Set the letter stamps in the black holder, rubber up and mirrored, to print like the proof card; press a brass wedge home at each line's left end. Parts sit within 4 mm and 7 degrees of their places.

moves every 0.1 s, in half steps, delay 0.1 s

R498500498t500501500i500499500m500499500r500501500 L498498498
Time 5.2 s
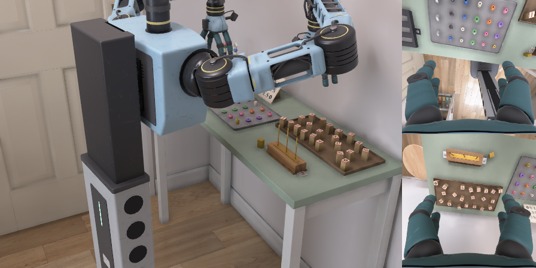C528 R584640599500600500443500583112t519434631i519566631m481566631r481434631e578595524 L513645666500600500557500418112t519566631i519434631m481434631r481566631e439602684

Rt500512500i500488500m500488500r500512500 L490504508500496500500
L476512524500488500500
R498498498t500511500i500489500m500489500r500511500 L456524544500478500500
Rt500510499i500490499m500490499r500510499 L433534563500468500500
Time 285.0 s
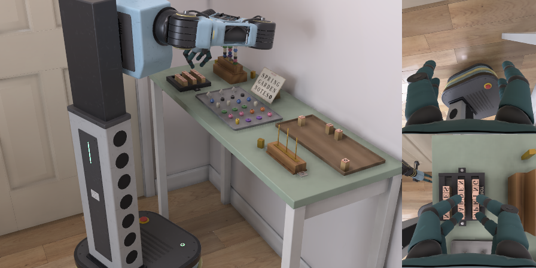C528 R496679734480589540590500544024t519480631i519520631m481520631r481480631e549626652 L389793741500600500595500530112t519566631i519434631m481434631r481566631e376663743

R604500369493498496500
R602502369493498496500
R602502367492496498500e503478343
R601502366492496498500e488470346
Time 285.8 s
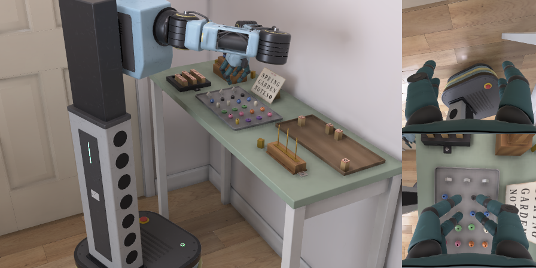C528 R531679690482592534588499547024t519480631i519520631m481520631r481480631e553619598 L389793741500600500595500530112t519566631i519434631m481434631r481566631e376663743

R595500363
R593500363492498498500
R594500361493498496500
R592502360493498496500
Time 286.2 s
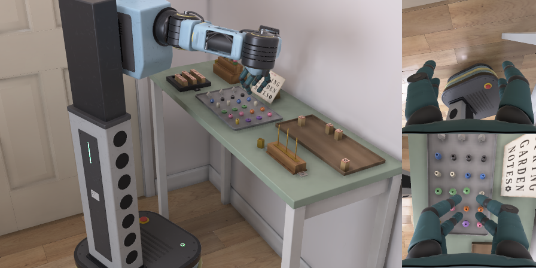C528 R548679666483593531588500548024t519480631i519520631m481520631r481480631e541614578 L389793741500600500595500530112t519566631i519434631m481434631r481566631e376663743

R590502358493498496500e437486443
R588500357493498496500e446492458
R588500357493498496500e452496465
R586500357493498496500
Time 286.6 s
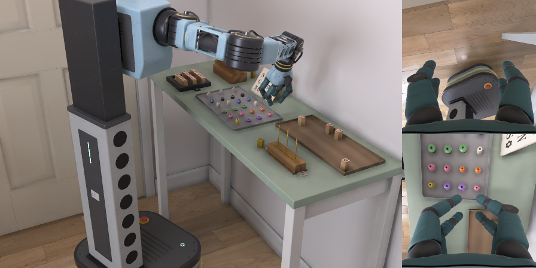C528 R563679643485595528587500549024t519480631i519520631m481520631r481480631e529612567 L389793741500600500595500530112t519566631i519434631m481434631r481566631e376663744

R584502357493498496500
R583502354493498496500
R581502354493498496500
R581500354493498496500
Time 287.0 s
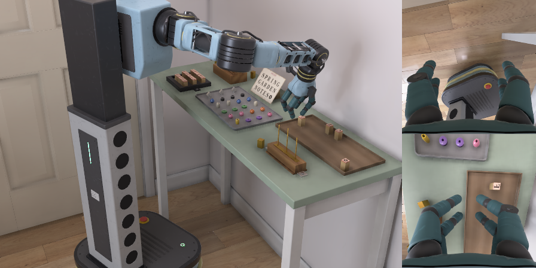C528 R578680618486596525587500550024t519480631i519520631m481520631r481480631e524610564 L389793741500600500595500530112t519566631i519434631m481434631r481566631e376663743

R579500353491498496500e513506507
R577500353491498496500e522512513
R577502353493498494500
R571510360493498494500
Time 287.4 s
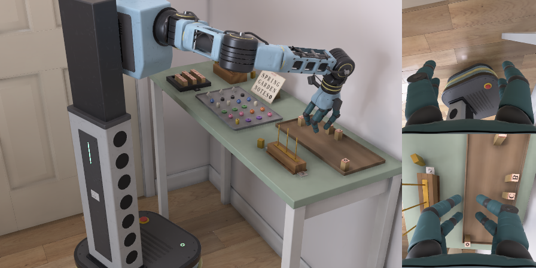C528 R592680593487597522586500551024t519480631i519520631m481520631r481480631e525611564 L389793741500600500595500530112t519566631i519434631m481434631r481566631e376663743

R562522374493498494500
R546534401
R530542437
R515536466495500497500
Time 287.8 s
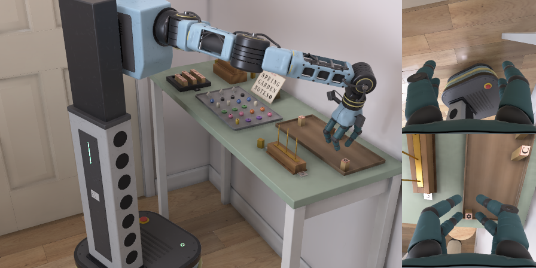C528 R602684573488597520585500552024t519480631i519520631m481520631r481480631e533613570 L389793741500600500595500530112t519566631i519434631m481434631r481566631e376663744

R505522485
hold
hold
hold
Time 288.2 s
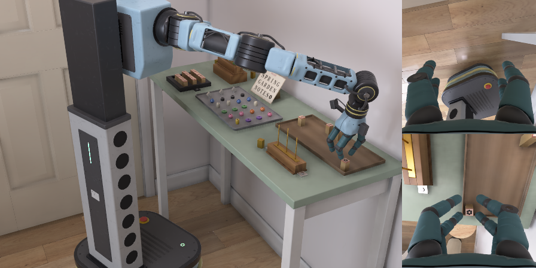C528 R604688571489598518585500552024t519480631i519520631m481520631r481480631e537615573 L389793741500600500595500530112t519566631i519434631m481434631r481566631e376663744

hold
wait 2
R495498503
R495498505
hold
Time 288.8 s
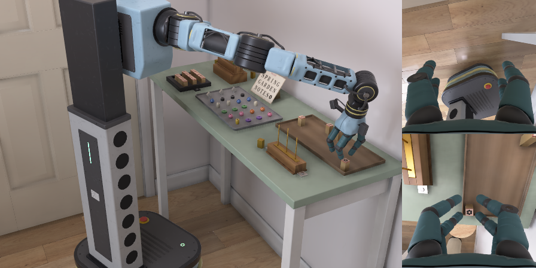C528 R604688571490598518586500552024t519480631i519520631m481520631r481480631e536615573 L389793741500600500595500530112t519566631i519434631m481434631r481566631e376663744

hold
hold
R500506500
R500512498
R500520498
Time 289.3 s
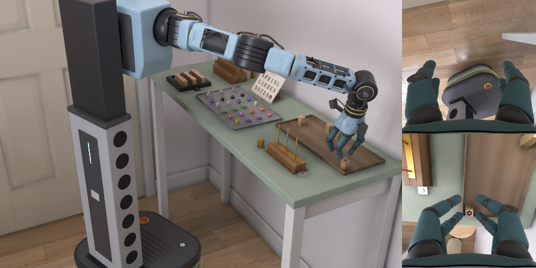C528 R603688571490598518586500552024t519480631i519520631m481520631r481480631e536615573 L389793741500600500595500530112t519566631i519434631m481434631r481566631e376663744

R498524498
R498522500500498500500
R498518500
hold
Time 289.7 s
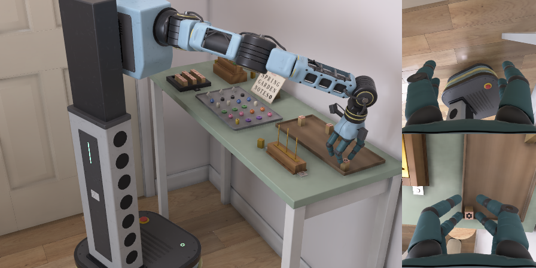C528 R604692571489598518585500552024t519480631i519520631m481520631r481480631e538615575 L389793741500600500595500530112t519566631i519434631m481434631r481566631e376663744

hold
hold
Rt500505500i500495500m500495500r500504500
hold
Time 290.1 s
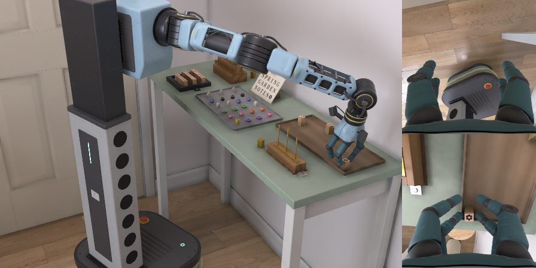C528 R604694571489598518585500553024t519480631i519520631m481520631r481480631e538616575 L389793741500600500595500530112t519566631i519434631m481434631r481566631e376663744

Rt500502500i500498500m500498500r500502500
Rt500506498i500491497m500491497r500509497
Rt500511495i500483493m500483493r500517493
R498490502t500513494i500480491m500480491r500520491
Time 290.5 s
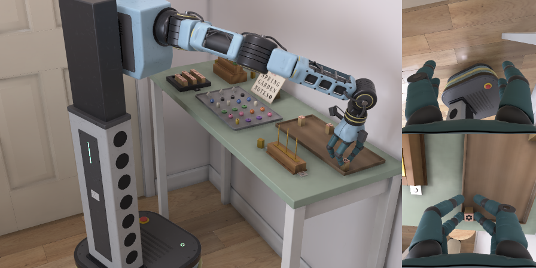C528 R604694571489598518585500553011t519486630i519513630m481515630r481485630e538616575 L389793741500600500595500530112t519566631i519434631m481434631r481566631e376663744

R498482502t500507497i500488495m500483493r500517493
R498466500t500493504i500510504m500501501r500499501
R498456500
R496452499m500501501r500500501
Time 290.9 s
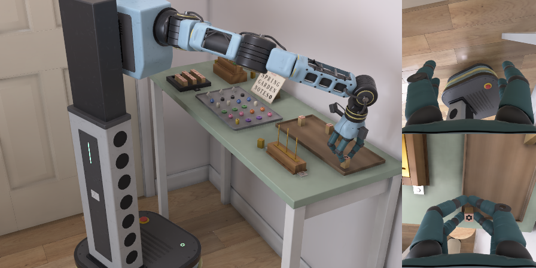C528 R604690571489598518585500553002t519490629i519507628m481515631r481484631e538615574 L389793741500600500595500530112t519566631i519434631m481434631r481566631e376663744

R496456501t500497501i500505502r500501501
R496470499m500499500
R498484500
Rr500502500
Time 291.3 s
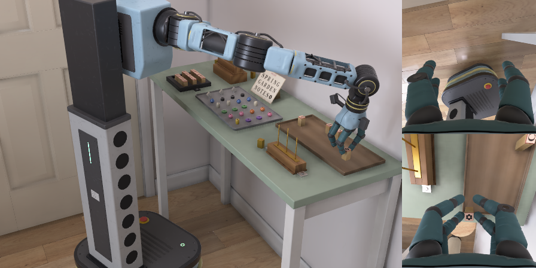C528 R604684571489598518585500553013t519485631i519514631m481516632r481484632e535614572 L389793741500600500595500530112t519566631i519434631m481434631r481566631e376663744

hold
R498498502m500498499r500502499
Rr500502499
R497494503m500497499
R494478509r500502499
R485462521
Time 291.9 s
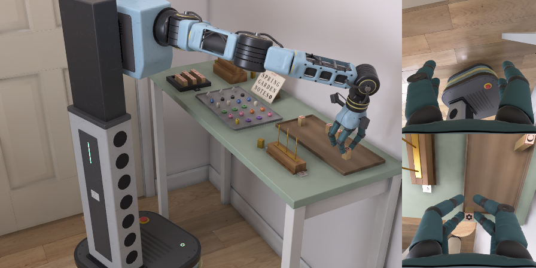C528 R604683571489598518585500553014t519485631i519515631m481516631r481484632e536614572 L389793741500600500595500530112t519566631i519434631m481434631r481566631e376663744

R468454552500502500500
R449456585m500497499r500503498
R430470616e444494457
R418482632e450494467
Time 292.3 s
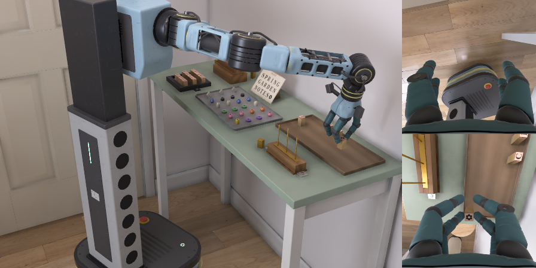C528 R600677578490598518585500552014t519485631i519515631m481516631r481484631e530612567 L389793741500600500595500530112t519566631i519434631m481434631r481566631e376663744

R412494643502502502500e458496475
R411498645m500496499e476492487
R409498646e487496493
R408498644
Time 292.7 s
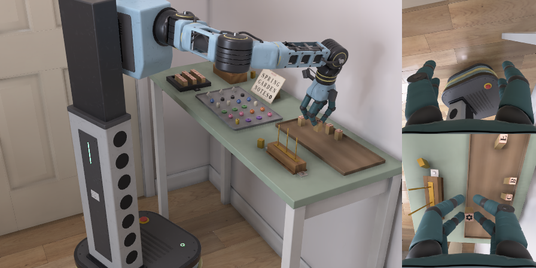C528 R586675601490598517586500551014t519485631i519515631m481516631r481485631e522610562 L389793741500600500595500530112t519566631i519434631m481434631r481566631e376663743

R406498643502502502500
R404500641r500503500
R404500641r500504500
R402500641m500496499
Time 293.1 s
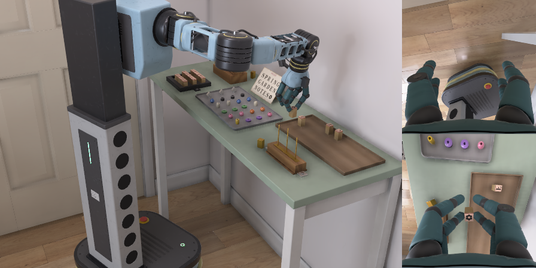C528 R570675626490598516586501550014t519485631i519515631m481515631r481484631e523610563 L389793741500600500595500530112t519566631i519434631m481434631r481566631e376663744

R400500640503502503500
R400500640
R399500638
R397498637
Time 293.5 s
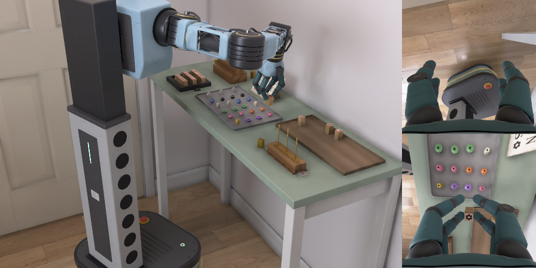C528 R554675650490598517587501550014t519485631i519515631m481515631r481484632e533611570 L389793741500600500595500530112t519566631i519434631m481434631r481566631e376663744

R395500635502500502500r500504498e589530611
R395498635502502502500e585528629
R395500635e576520649
R394498633m500496498r500504498e561520663
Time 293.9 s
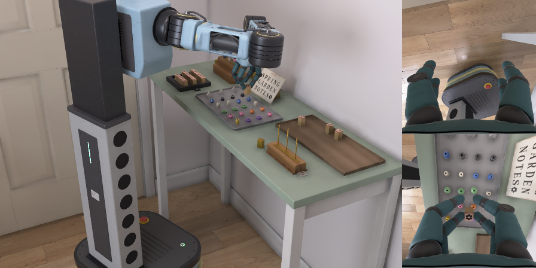C528 R537675673489598517587502549014t519485631i519515631m481515631r481485631e548616588 L389793741500600500595500530112t519566631i519434631m481434631r481566631e376663743

R392500630e542522673
R388498629502502502500e522522681
R388500629r500505499e504516679
R386500629m500495499
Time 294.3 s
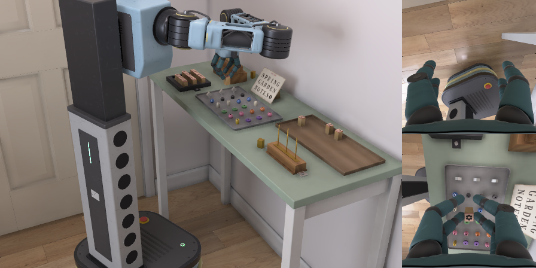C528 R519675696489598516588502548014t519485631i519515631m481515631r481485631e557620617 L389793741500600500595500530112t519566631i519434631m481434631r481566631e377663743

R387500627
R385498627502502500500
R385498625e429504657
R383498624e415500645
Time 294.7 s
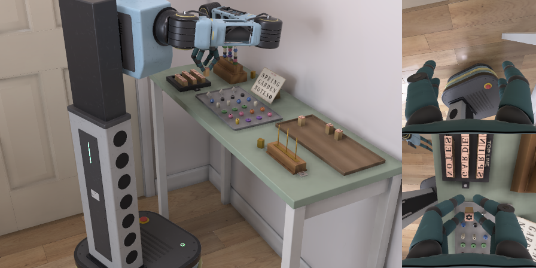C528 R501675718488598516588503548014t519485631i519515631m481515631r481485631e552622647 L389793741500600500595500530112t519566631i519434631m481434631r481566631e376663743

R384504622504502501500e402502632
R385512616e390506620
R398532601e396516592
R420552579m500495498e410522566
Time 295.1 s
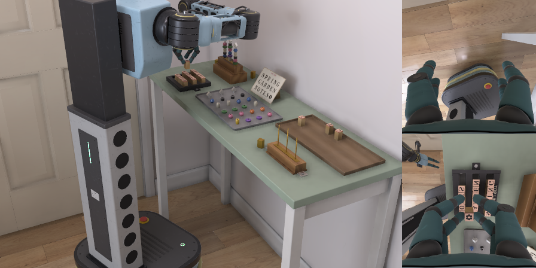C528 R481676739488598516588503547014t519485631i519515631m481515631r481485631e536622671 L389793741500600500595500530112t519566631i519434631m481434631r481566631e376663743

R449560548
R476558524
R493540505
hold
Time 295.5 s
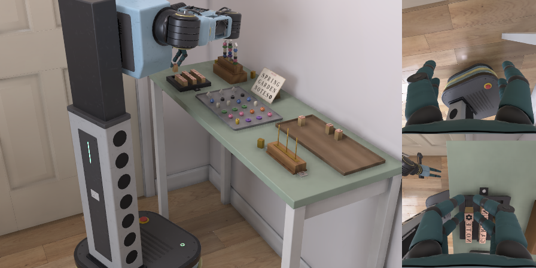C528 R470685750488598516589503546014t519485631i519515631m481515631r481485631e523626680 L389793741500600500595500530112t519566631i519434631m481434631r481566631e376663743

hold
hold
hold
hold
Rr500506498
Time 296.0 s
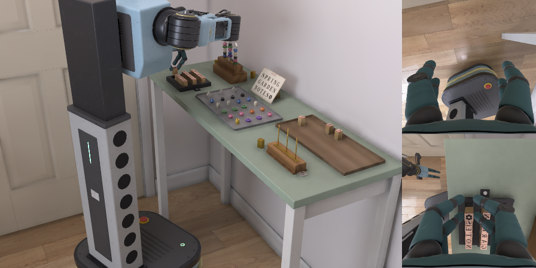C528 R470687750488598517589503546014t519485631i519515631m481515631r481485631e523627680 L389793741500600500595500530112t519566631i519434631m481434631r481566631e376663743

R501500496
hold
R501498496
R501498496
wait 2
R502506492500502500500
R504512489500504500500
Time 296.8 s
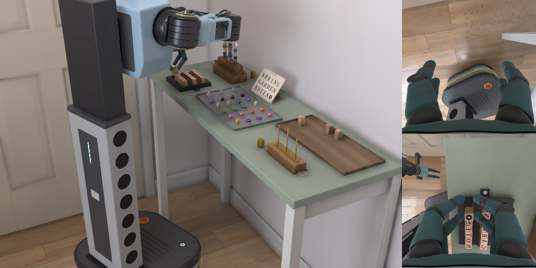C528 R470687750488598517589503546014t519485631i519515631m481515631r481485631e523627680 L389793741500600500595500530112t519566631i519434631m481434631r481566631e376663743

R504516489
R502516492m500494498
R501516494
R501514494
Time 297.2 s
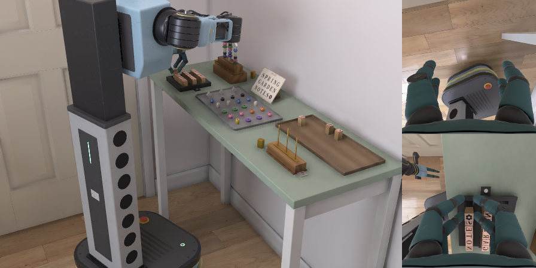C528 R471690749488598517589503545014t519485631i519515631m481515631r481485631e524629679 L389793741500600500595500530112t519566631i519434631m481434631r481566631e376663743

R502510492
R504506493
R501504494
R501506496
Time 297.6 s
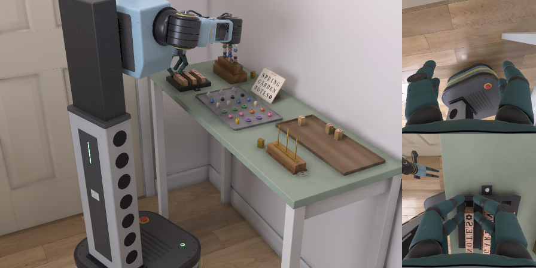C528 R471692748488598517589503545014t519485631i519515631m481515631r481485631e524630678 L389793741500600500595500530112t519566631i519434631m481434631r481566631e376663743

hold
hold
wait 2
Rt500498500i500502500m500496499r500504498 L495498497500496500500
Rt500495500i500505500m500500499r500501498 L489498494500492500500
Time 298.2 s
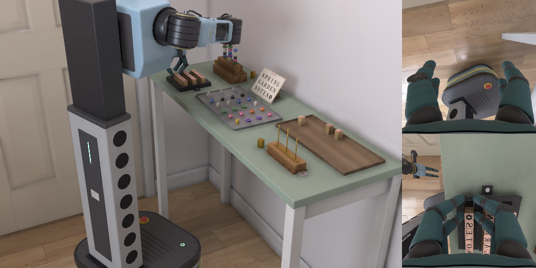C528 R471693748488598517589503545014t519485631i519515631m481515631r481485631e524630678 L389793741500600500595500530112t519566631i519434631m481434631r481566631e376663743

Ri500505500m500501499r500500498 L480498489500484500500e477500485
Rm500501499r500499498 L468498485500476500500e467500474
Rm500501499r500499499 L458498479500466500500e457500464
R500494498m500502500r500498500 L447500470500458500500e452500455
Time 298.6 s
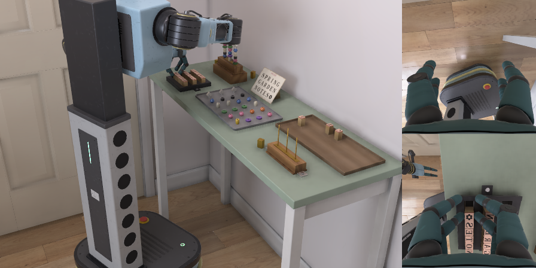C528 R471693748488598517589503545023t519480631i519519631m481517631r481484630e525630678 L386793740500600500593500538112t519566631i519434631m481434631r481566631e373663741

R500476498m500503500r500497501 L441500461502450500500e446500445
R501452496m500503501r500497502 L437500452502444500500e445500435
R503418497 L437498443502438500500e445500425
R505392497 L439498434500434500500e449500415
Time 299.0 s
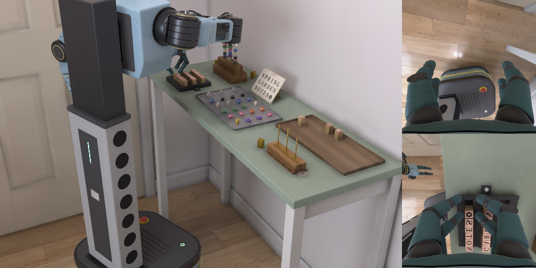C528 R471690748488598517589503545024t519480631i519520631m481519630r481481630e525629678 L377793734500600500579500562112t519566631i519434631m481434631r481566631e364663733

R511366496 L444498429500432500500e455500406
R521352496 L451498422502432500500e462500400
R536346495502498500500 L458498419502434500500e471500396
R552348495504498501500 L466498421502438500500e482500394
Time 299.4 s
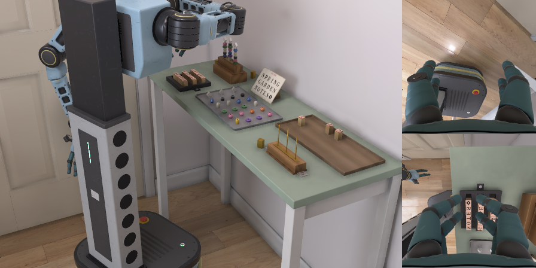C528 R473669748488598518589502545024t519480631i519520631m481520631r481480631e528619678 L367793722500600499548501587112t519566631i519434631m481434631r481566631e356663718

R577362492506496501500 L475500425502444500500e492502396
R603382489507496504500 L484500431502450500500e501502402
R629416489509494504500 L491498439502456500500e508502416
R648448489511494504500 L494498450502464500500e511500429
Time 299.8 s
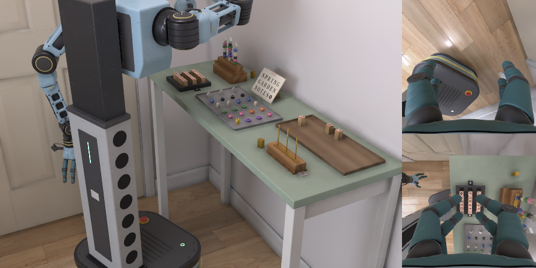C528 R484645747487597521588502547024t519480631i519520631m481520631r481480631e533609674 L363793709500600499515501599112t519566631i519434631m481434631r481566631e354663700

R658474489511492504500 L498498463500474500500e513500448
R658490487511492504500 L501500476500482500500e510502463
R646496488512494503500 L501500486e507502479
R629500489510494502500 Le502502490
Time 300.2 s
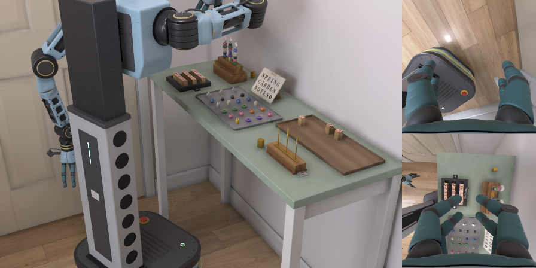C528 R510638746483595527586502551024t519480631i519520631m481520631r481480631e544610663 L362793702500600499497501600112t519566631i519434631m481434631r481566631e356663691

R602498491508496502500
R575500492506496501500
R542498495
R517498496
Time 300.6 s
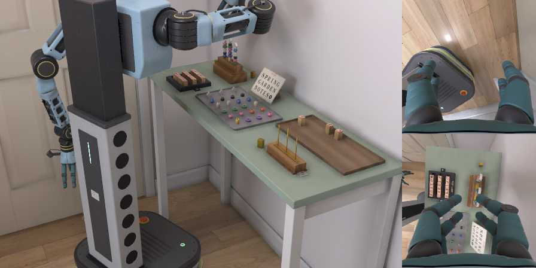C528 R530638745480593531585501553024t519480631i519520631m481520631r481480631e548612656 L362793701500600500496501600112t519566631i519434631m481434631r481566631e356663689

hold
hold
hold
B500503500
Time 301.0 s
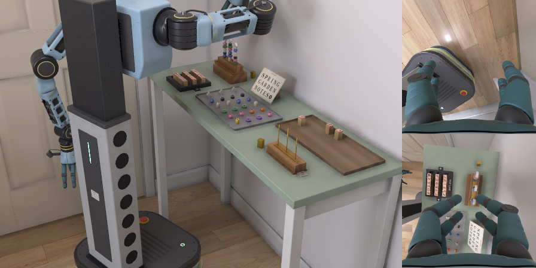C528 R532638744480593532584500554024t519480631i519520631m481520631r481480631e549612655 L362793701500600500496500600112t519566631i519434631m481434631r481566631e356663689

B501512500
R498498500 B503524500
L498502502500500500500 B504536499
B505547499
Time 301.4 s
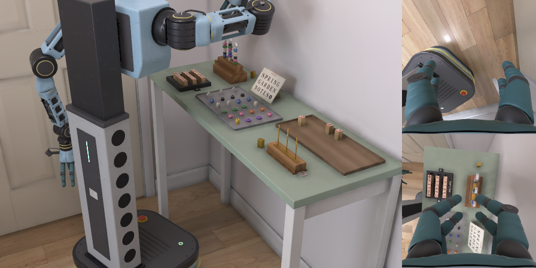C528 R530638747480592532584500554024t519480631i519520631m481520631r481480631e546612658 L359792704500600500496500600112t519566631i519434631m481434631r481566631e353663693

B506555499
B507559499
B507560499
B507559499
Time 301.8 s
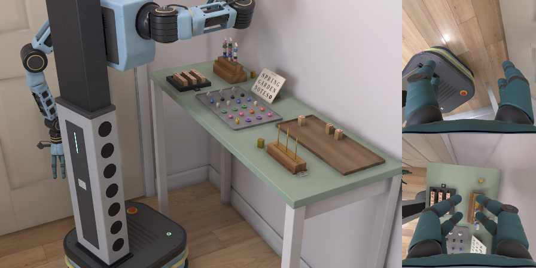C528 R515638764480593532585500553024t519480631i519520631m481520631r481480631e531612675 L345793721500600500496500600112t519566631i519434631m481434631r481566631e339663709

B506554499
B505546499
B504536499
B503524499
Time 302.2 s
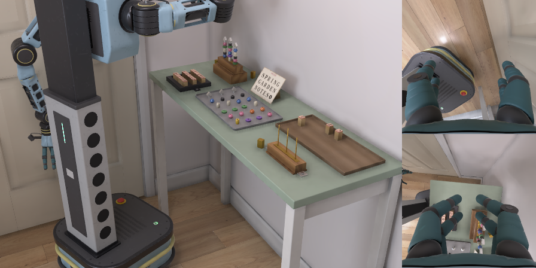C528 R500638782480593531585500553024t519480631i519520631m481520631r481480631e517612692 L330793739500600499496501600112t519566631i519434631m481434631r481566631e324663727

hold
hold
hold
hold
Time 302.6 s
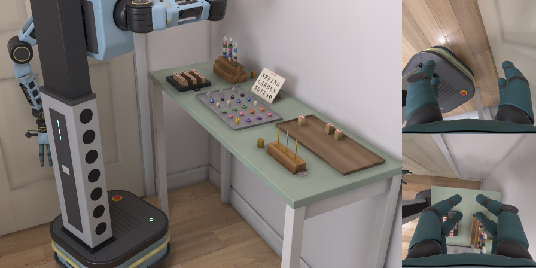C528 R497638786480593532585500553024t519480631i519520631m481520631r481480631e513612696 L326793744500600500496500600112t519566631i519434631m481434631r481566631e320663731

hold
hold
hold
hold
